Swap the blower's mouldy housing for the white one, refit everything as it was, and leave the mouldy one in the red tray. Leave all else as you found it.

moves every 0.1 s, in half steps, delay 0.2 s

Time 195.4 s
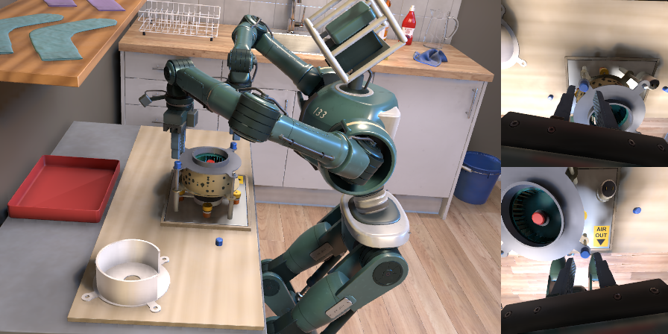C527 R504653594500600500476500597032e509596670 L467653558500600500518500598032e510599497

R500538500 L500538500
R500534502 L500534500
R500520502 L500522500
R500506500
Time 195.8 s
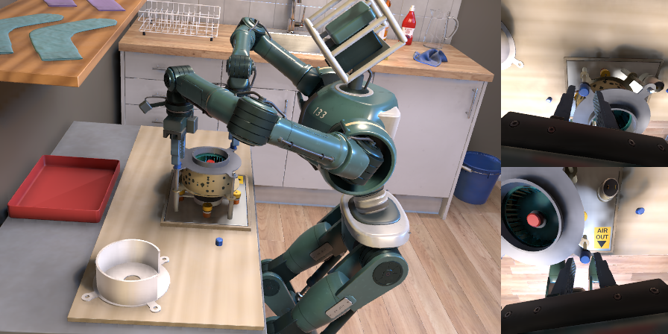C527 R503659594500600500476500597032e508599670 L467659558500600500518500598032e509603496

hold
R500500500500500500468 L500498500500500500468
hold
hold
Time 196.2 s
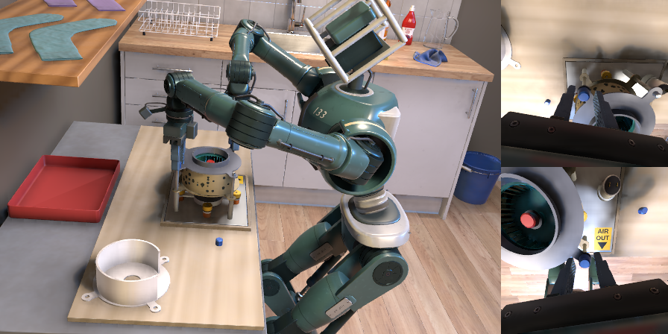C527 R503661594500600500476500597030e507599670 L467661558500600500518500598031e509603496

hold
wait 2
R500496500
R500482500e508484500
R498464506 L502498500
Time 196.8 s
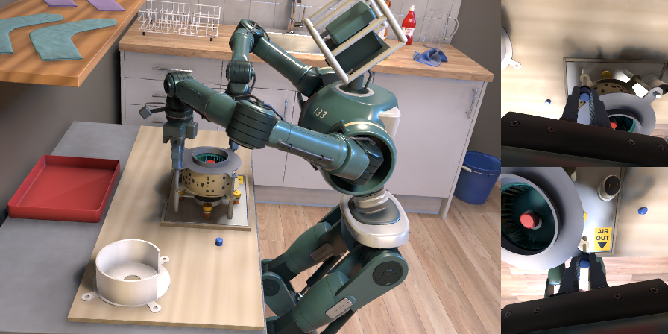C527 R503661594500600500476500597017e507599670 L467661558500600500518500598017e509603496

R493462534 L500482500
R488472564 L504464496
R486496582 L517454474
R484522584 L532464445500500500500e537480447
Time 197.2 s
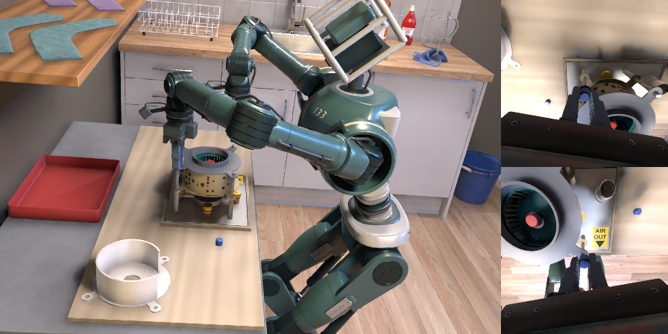C527 R502654599500600500476500597017e512598676 L467658558500600500518500598017e510602496

R486556574 L542484421e550492425
R488578564 L550508411e554510415
R490590558 L548540419e548526421
R490590556 L540566431e540534435
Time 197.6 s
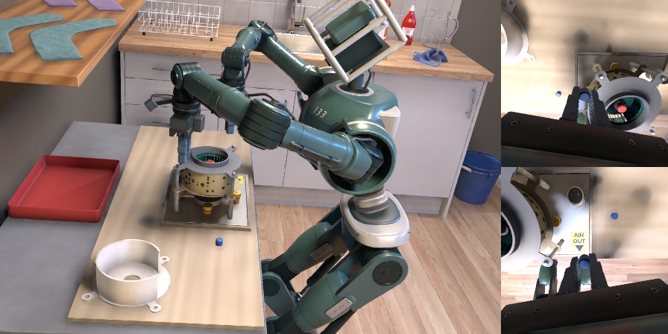C527 R499662616500600500476501597017e518607690 L474653545499600500518500598017e520600482

R490592556 L531588449e527542451
R490590554 L523600465e517544464
R491584546 L517604472e509544474
R493576536 L515604474e507544478
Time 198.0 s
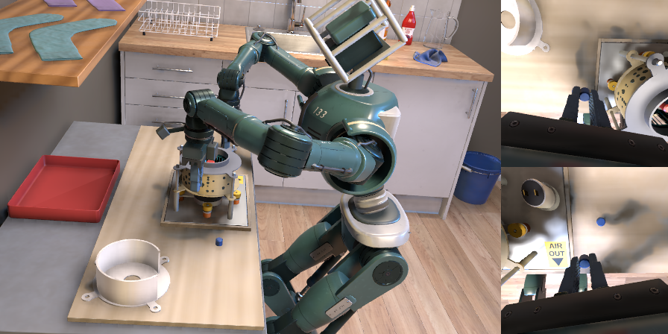C527 R496681628500600500476500597017e523618699 L482668532500600500518500598017e526609470

R497556520 L513598478e505540482
R500536506 L510588482e500536490
R500516500 L506562490e496524498
R500506500 L502538498
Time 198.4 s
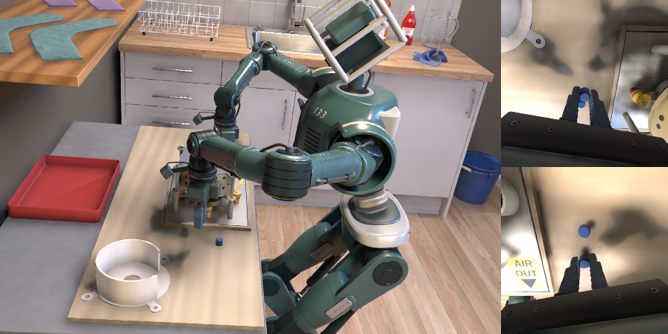C527 R495696634500600500476500597017e524623701 L485690527500600500518500598017e526617467

L500518500
hold
hold
R500500500 L500500500
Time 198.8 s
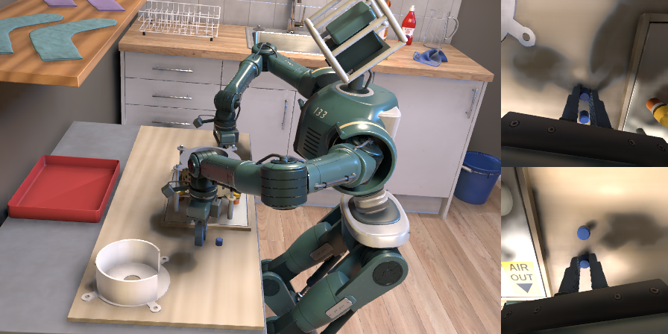C527 R495696634500600500476500597017e524623701 L486697526500600500518500598017e526619467

hold
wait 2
R500500500500500500515 L500500500500500500515
hold
hold
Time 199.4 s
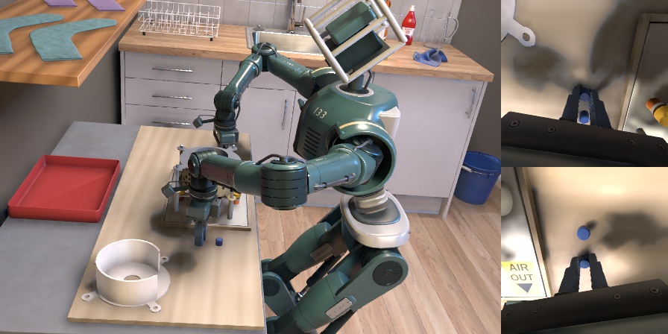C527 R495696634500600500476500597017e524623701 L486697526500600500518500598017e526619467

hold
R500496500
R500486500
R500470498
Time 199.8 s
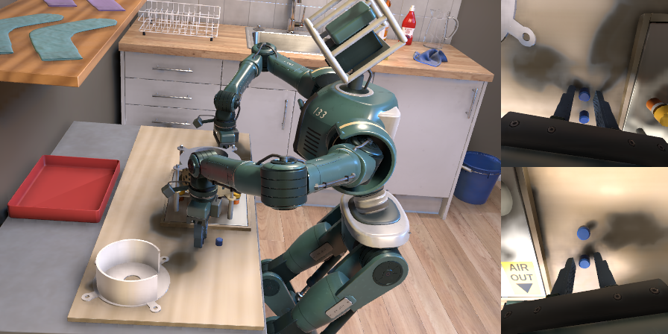C527 R495696634500600500476500597032e524623701 L486697526500600500518500598032e526619467

R498444494500502500500
R496422486500502500540
R497406480500502500540
R495400476500502500540e493452480
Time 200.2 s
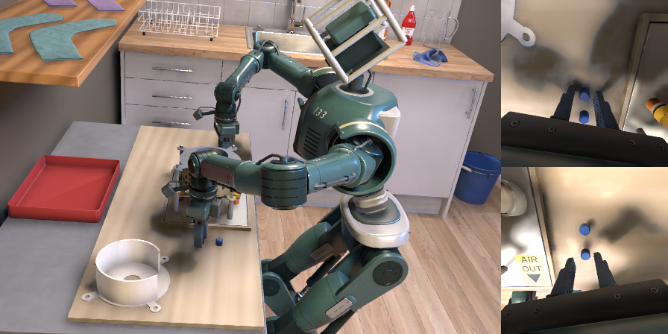C527 R495685633500600500477500597032e525619701 L486697526500600500518500598032e526619467

R495398472500504500540e491448476
R495404464500504500540e485450468
R493414448500504498540e473452455
R490432428500506498540e460452437
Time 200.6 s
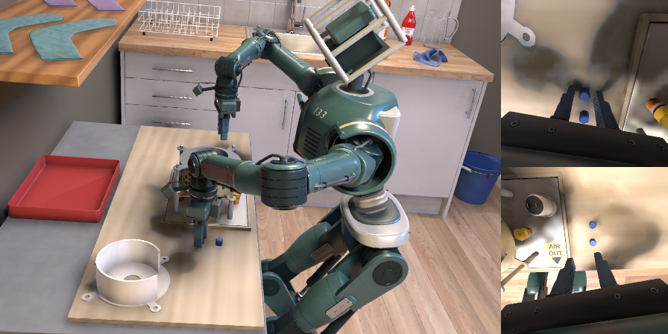C527 R494664626499600500479500598042e523609697 L486697526500600500518500598032e526619467

R489458410500510500540e452458423
R489482400500510500540e448468413
R489494396500510500540e451476407
R487500396500510502500e457480405
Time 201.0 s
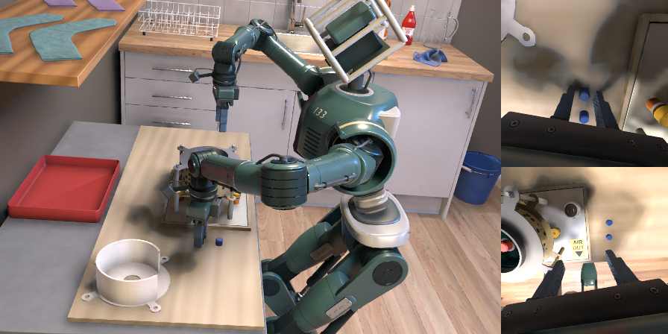C527 R492653608500600500485500599078e513600681 L486697526500600500518500598032e526619467

R487502396500510502500e465484403
R487502398498510500500e471490405
R489502406498510500500
R490502424498508502500
